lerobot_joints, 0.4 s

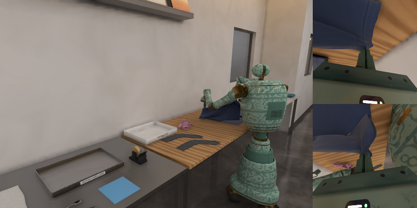R joints 104 6 -82 108 132 -90 7, 301 103 282, -20 31 -93, -85 -53 0, 4. L joints 49 29 -19 87 78 -118 16, 607 309 137, 37 -9 -93, 61 77 17, 3. Torso joints 324. Base. Camera -1559 1405 706, 95 -21 -22, -22 -98 -1
{"right_j1.pos": 103.6, "right_j2.pos": 6.1, "right_j3.pos": -82.0, "right_j4.pos": 108.5, "right_j5.pos": 132.4, "right_j6.pos": -90.4, "right_j7.pos": 7.3, "right_grip.pos": 3, "left_j1.pos": 49.3, "left_j2.pos": 29.2, "left_j3.pos": -19.1, "left_j4.pos": 86.7, "left_j5.pos": 78.1, "left_j6.pos": -118.3, "left_j7.pos": 16.4, "left_grip.pos": 2, "t1.pos": 323.8, "forward.pos": 0.0, "left.pos": 0.0, "turn_left.pos": 0.0}

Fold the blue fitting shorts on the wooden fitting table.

{"right_j1.pos": 103.7, "right_j2.pos": 6.1, "right_j3.pos": -81.9, "right_j4.pos": 108.6, "right_j5.pos": 132.4, "right_j6.pos": -90.3, "right_j7.pos": 7.5, "right_grip.pos": 2, "left_j1.pos": 49.2, "left_j2.pos": 29.3, "left_j3.pos": -19.1, "left_j4.pos": 86.9, "left_j5.pos": 78.1, "left_j6.pos": -118.4, "left_j7.pos": 16.6, "left_grip.pos": 2, "t1.pos": 323.9, "forward.pos": 11.1, "left.pos": -18.1, "turn_left.pos": 0.0}
